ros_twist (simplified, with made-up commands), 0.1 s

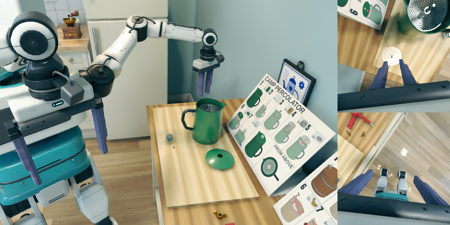R 371 29 352, 0 0 -100, 0 -100 0, 128. L 83 729 148, 0 -1 -100, 0 -100 1, 35. Camera 784 -46 725, -65 52 -56, 62 78 1

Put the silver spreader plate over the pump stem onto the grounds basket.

right_twist: {linear: {x: 0.000, y: 0.000, z: 0.000}, angular: {x: 0.00, y: 0.00, z: 0.00}}
right_gripper: {position: 0.128}
left_twist: {linear: {x: -0.026, y: 0.021, z: -0.196}, angular: {x: 0.00, y: 0.00, z: 0.00}}
left_gripper: {position: 0.035}
